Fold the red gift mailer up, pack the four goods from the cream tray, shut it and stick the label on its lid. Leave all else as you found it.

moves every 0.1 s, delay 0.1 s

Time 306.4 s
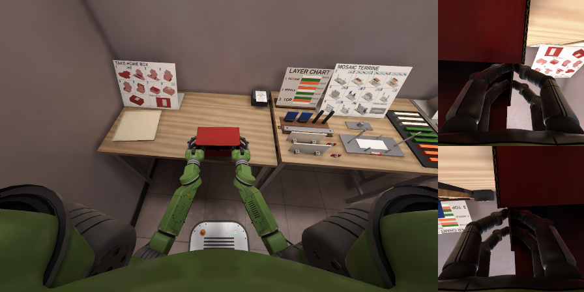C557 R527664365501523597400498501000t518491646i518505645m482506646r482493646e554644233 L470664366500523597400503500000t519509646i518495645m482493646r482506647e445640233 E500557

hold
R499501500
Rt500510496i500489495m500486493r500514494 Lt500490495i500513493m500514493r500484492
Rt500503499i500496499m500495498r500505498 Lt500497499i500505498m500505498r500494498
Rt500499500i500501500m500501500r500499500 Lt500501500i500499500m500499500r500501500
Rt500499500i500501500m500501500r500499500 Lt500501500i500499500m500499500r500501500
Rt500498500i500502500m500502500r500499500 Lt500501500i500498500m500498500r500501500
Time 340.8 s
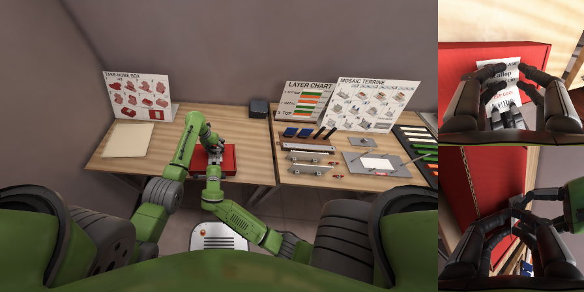C557 R494668337500551586500414551000t519494646i518506647m482506646r482493646e558641241 L498670355537593500593463500018t519519647i518484645m482485645r482519647e458613280 E500557

R499495497t500499499i500503500m500502500r500499499 Li500488504m500485505
R500494497t500499499i500503500m500503500r500499499 Li500488504m500485504
R500494496t500496499i500506500m500507500r500497499 Li500487504m500484504
R500494496t500493498i500509500m500510500r500493498
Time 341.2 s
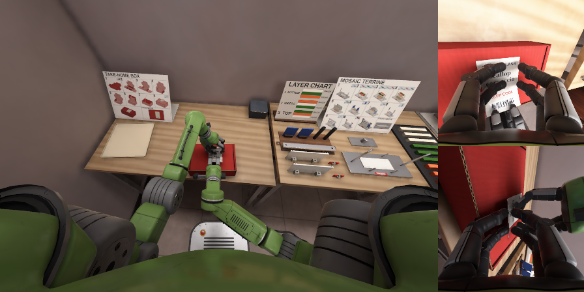C557 R494667337500551586500414551004t519488648i518509646m482507646r482488648e558641241 L498670355537593500593463500019t519519647i518484646m482484646r482519647e458613280 E500557

R499494496t500494498r500493498 Li500486504m500483504
R499494495t500496497r500495497 Lm500482504
R499494494 Li500486504
R500495490t500502498m500502501 Li500486504m500482504
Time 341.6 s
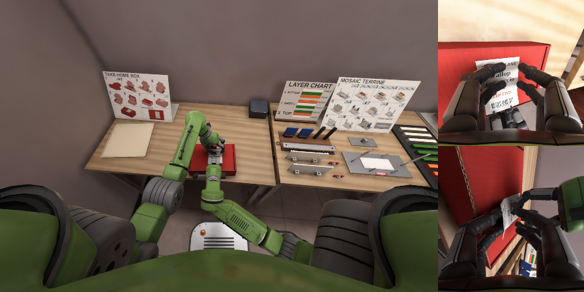C557 R494666336500550586500414550023t519478647i518517646m482516646r482478647e558641241 L498669355537593500593463500020t519519647i518483646m482483646r482519647e458613280 E500557

R500497488t500506498i500493498m500494498r500508497 Li500486504
R500497487t500515496i500481493m500482493r500522493 Li500486503
R500497486t500524491i500469484m500469484r500535485
R502495483t500524489i500472483m500472484r500535482 Li500485503m500485504
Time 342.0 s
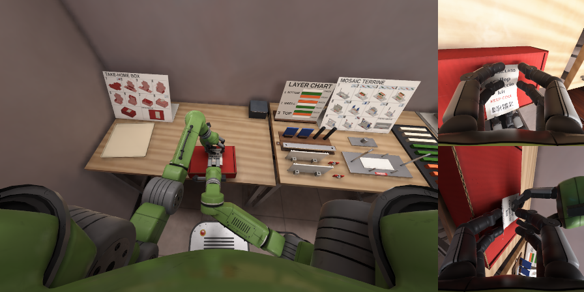C557 R494665333500550587500413550015t519480646i518511645m482512644r482480646e560640240 L498669355537593500593463500021t519519647i518482646m482480646r482519647e458613280 E500557

R504493479t500514494i500487493m500487494r500522489
R508495478t500507498i500496500m500495500r500512495
R511494476499500500500t500502500i500501502m500501502r500506498 Li500486504
R518493478497500500500t500491503i500519507m500518507r500491503
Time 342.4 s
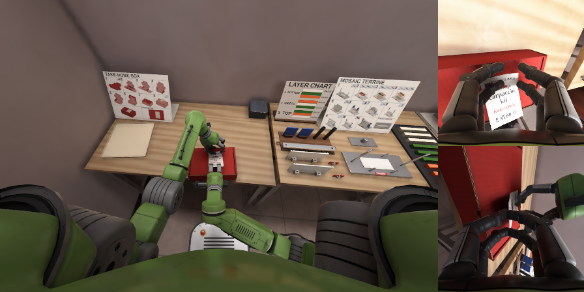C557 R496663325500550587500413550000t519491643i518499640m482500640r482491644e565639239 L498669356537593501593463500022t519519647i518481646m482480646r482519647e458613281 E500557

R523492482495500500500 Lm500486504
R516494490496500500500
hold
Lm500487504
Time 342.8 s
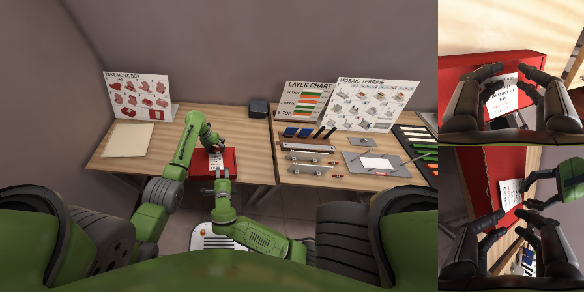C557 R503660318499554584500416554017t519483646i518516646m482516646r482484646e574636237 L498669356537593501593463499023t519519647i518480647m482480647r482519647e457613281 E500557

Li500488503
R500500501
Lm500487504
R494504496499500500500 L499505498m500487504
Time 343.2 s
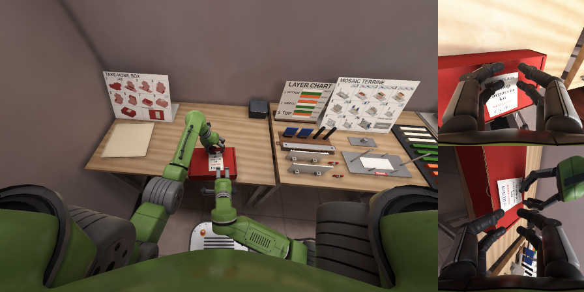C557 R503660318500555584500416555020t519482646i518518647m482518647r482483647e574636237 L498669356537593501593463499022t519519647i518481647m482480647r482519647e458613281 E500557

R483511487498499500500 L499497498
R475515481497499500500 L498489498
R472516479497499500500 L498482499i500493501m500492501
R477520484497499500500 L499483499i500506498m500504498
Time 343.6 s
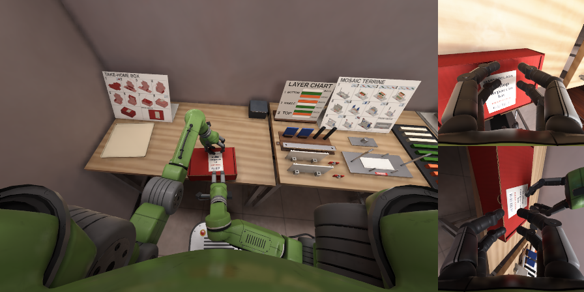C557 R497664312499557582499418557020t519482646i518518647m482518647r482483647e571637240 L498667355537593500593463500032t519519647i518471650m482471650r482519647e457611280 E500557

R486527492498499500500 L499491498i500510498m500511497
R495532499 Li500510498m500511497
R499533504 Li500507498
R500528509
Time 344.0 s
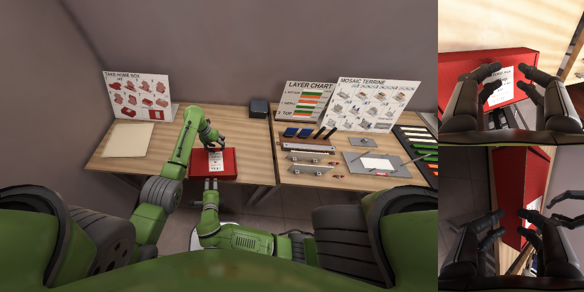C557 R491676308498559581499419559020t519482646i518518647m482518647r482482647e567639243 L498662355537593500593463500025t519519647i518477648m482477648r482519647e458609280 E500557

R500517513 Lm500502499
R499508516500501500500
R497501517500503500500
R497500516500504500500
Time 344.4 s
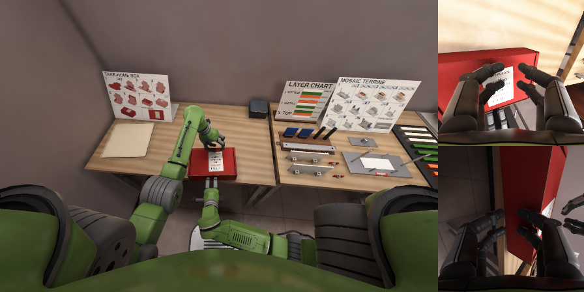C557 R490684314499559581499419559020t519482646i518518647m482518647r482482647e564640242 L498662355537593500593463500022t519519647i518481646m482481647r482519647e457609280 E500557

R496499517500505500500
R496500517500505500500
R496499517500505500500
R498499513500504500500
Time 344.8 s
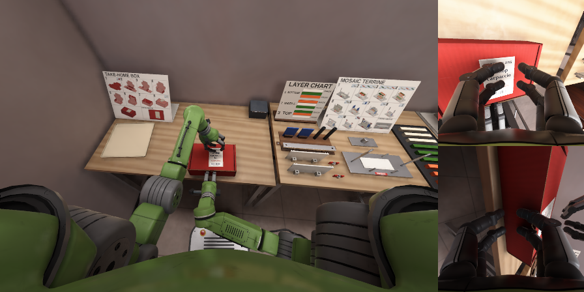C557 R489685322505559581503419559019t519482646i518517646m482518647r482482647e557641243 L498662355537593500593463500022t519519647i518481646m482481646r482519647e458609280 E500557

hold
Ri500502501
R500499499
Ri500501500
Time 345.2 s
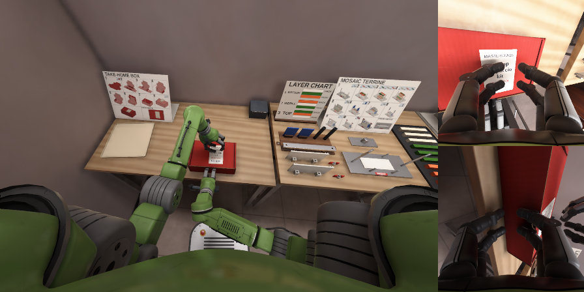C557 R489684325508559580505419559020t519482646i518517646m482518647r482482647e554642244 L498662355537593500593463500022t519519647i518481646m482481646r482519647e458609280 E500557

R500498494
R500496485
R507490481 L501501493500501500500
R518481483 L501504483500503500500
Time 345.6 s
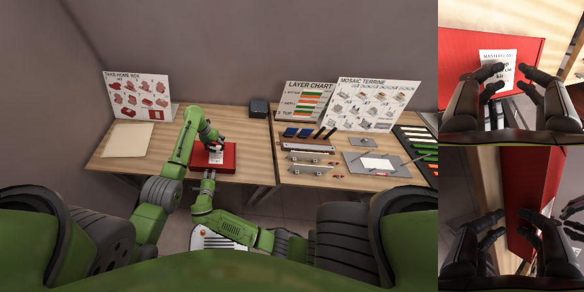C557 R488683322508559580505419559020t519482646i518518647m482518647r482482647e555642244 L498662355537593500593463500022t519519647i518481646m482481646r482519647e458609280 E500557

R528475487 L502507476501504500500
R534473493500500500500 L502508473500504500500
R537475500499500500500 L502508478500504500500
R539478508499500500500 L501511486
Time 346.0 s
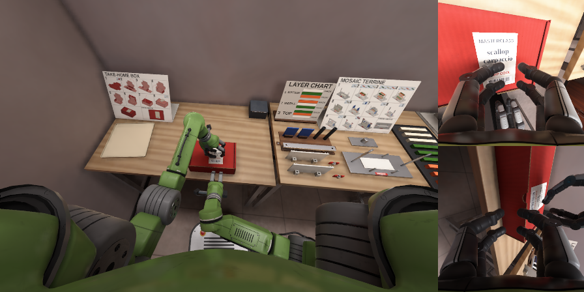C557 R499674317507559580505420559020t519482646i518518647m482518647r482482647e567639240 L498665346537593498593463495022t519519647i518481646m482481646r482519647e456612272 E500557

R541482513499500500500 L500513493
R541483515498500500500 L499513497
R541483515 L500510499
R541483514499500499500 Li500498501
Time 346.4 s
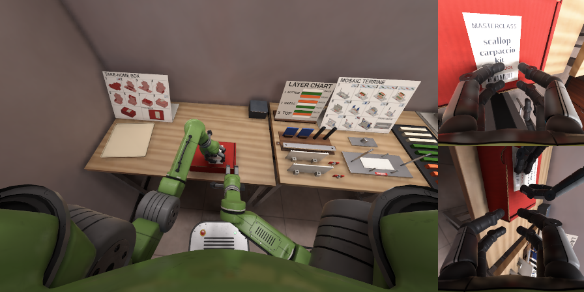C557 R517665322506562578505422562021t519482646i518518647m482518647r482482647e574634227 L498670342537593498593463493020t519519647i518483646m482482646r482519647e456614269 E500557

R542483515498500499500e478496468 L500505498499501500500i500496502m500497502
R542483516498500500500e468499473 Lm500496502
R533487512e471500484 L500499498i500495503
R516494505 L501488498i500494503m500495502
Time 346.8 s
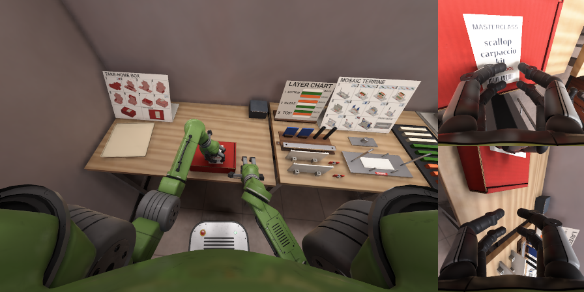C557 R535658329505565576505424564021t519482646i518518647m482518647r482482647e565631214 L498670343537593498593463492018t519519647i518485645m482484645r482519647e456614270 E500557

R504498501 L496478500i500494503m500495502
L488472502i500499500m500499500
Re501499501 L475475503i500501499m500501499e494496502
L460481506i500502499m500502499e491499504
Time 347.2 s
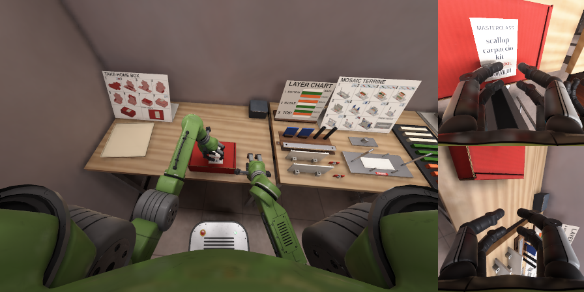C557 R539656330506565576505424564021t519482646i518518647m482518647r482482647e561631212 L496662343537593497593463492024t519519647i518479648m482479648r482519647e455610270 E500557

L451486508e489497506
L448487509
L447487509
L448486509
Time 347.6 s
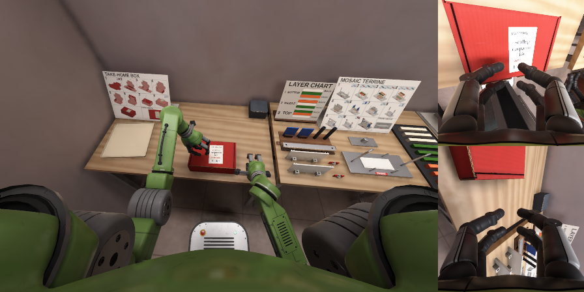C557 R539656330506565576505424564021t519482646i518518647m482518647r482482647e562631212 L477655346538593497592462493022t519519647i518481647m482481647r482519647e451609272 E500557

L449486509
L448486508
L460490506e487492512
L482495502e494498506
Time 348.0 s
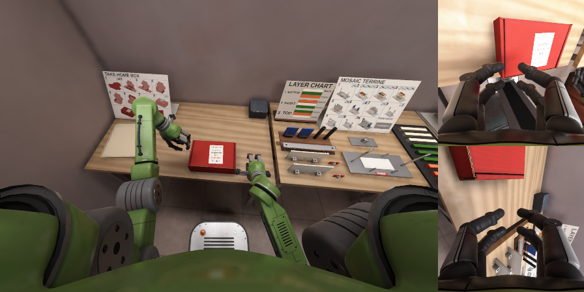C557 R539656330506565576505424564021t519482646i518518647m482518647r482482647e562631212 L451649351538593497592462493022t519519647i518481647m482481647r482519647e443602279 E500557

Le499500501
L501499499
hold
R500500499
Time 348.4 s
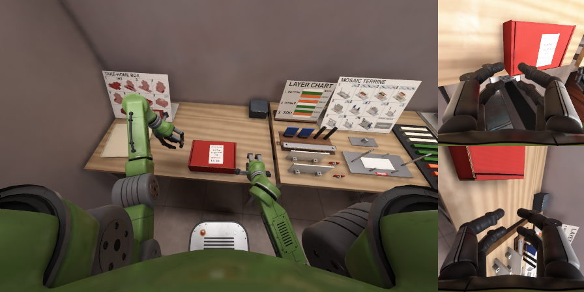C557 R539656330506565576505424564021t519482646i518518647m482518647r482482647e562631212 L449648351537593497592463492022t519519647i518481647m482481647r482519647e443602279 E500557

hold
L500500500
hold
hold
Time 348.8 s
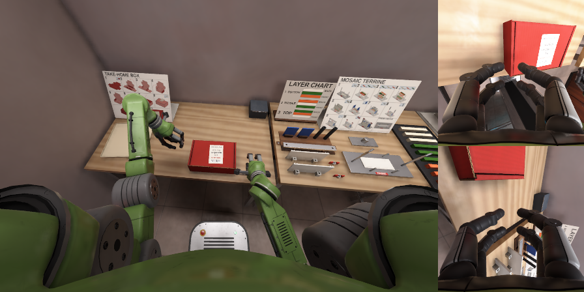C557 R539656330506565576505424564021t519482646i518518647m482518647r482482647e562631212 L449648351537593497592463493022t519519647i518481647m482481647r482519647e443602279 E500557

hold
hold
L500499499
hold
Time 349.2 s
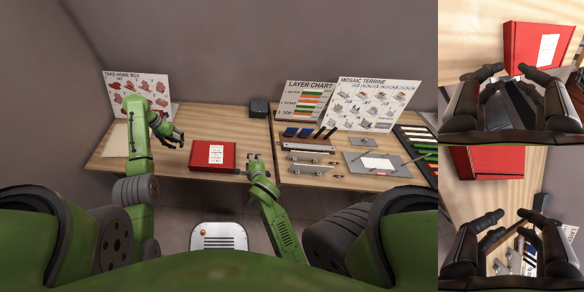C557 R539656330506565576505424564021t519482646i518518647m482518647r482482647e562631212 L449648351537593497592463493022t519519647i518481647m482481647r482519647e443602279 E500557

hold
hold
hold
hold
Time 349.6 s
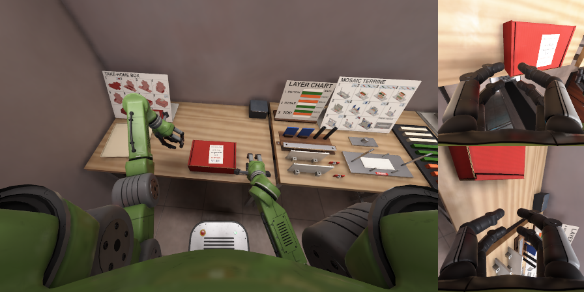C557 R539656330506565576505424564021t519482646i518518647m482518647r482482647e562631212 L449648351537593497592463493022t519519647i518481647m482481647r482519647e443602279 E500557

done
